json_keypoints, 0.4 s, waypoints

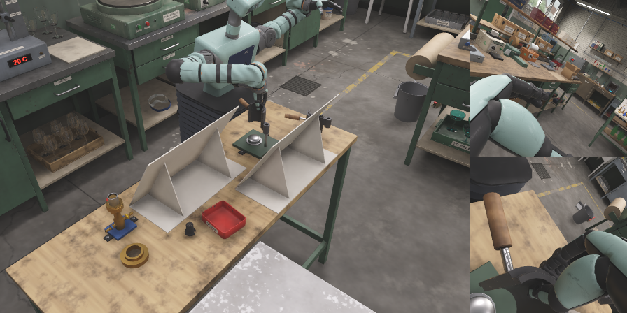R 460 -261 157, 5 -8 -100, -23 97 -9, 5, tips 16 29 104, 19 46 106, 6 46 105. L 421 295 391, 88 -43 -20, -45 -89 -6, 81, tips 13 10 103, 18 -89 104, 3 -89 105. Base. Camera 1299 -1374 1000, -52 59 -62, 75 66 0
{"right": {"points": [454.1, -251.3, 276.8, 462.8, -273.0, 158.4, 457.0, -249.3, 156.2], "thumb": [15.6, 28.7, 104.2], "index": [19.2, 46.0, 105.7], "middle": [5.7, 45.8, 105.3]}, "left": {"points": [315.7, 346.5, 414.3, 398.8, 250.0, 387.6, 444.0, 339.7, 393.7], "thumb": [12.7, 10.3, 103.3], "index": [17.8, -89.0, 104.3], "middle": [3.4, -89.5, 105.3]}, "base": [0.0, 0.0, 0.000]}

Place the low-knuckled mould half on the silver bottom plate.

{"right": {"points": [453.0, -249.4, 270.2, 460.9, -269.2, 151.7, 456.1, -249.9, 149.8], "thumb": [20.3, 64.5, 82.3], "index": [15.0, 23.1, 93.1], "middle": [4.4, 31.8, 97.3]}, "left": {"points": [315.1, 347.0, 414.3, 398.3, 250.5, 387.6, 443.4, 340.2, 393.9]}, "base": [0.2, 0.6, 0.000]}
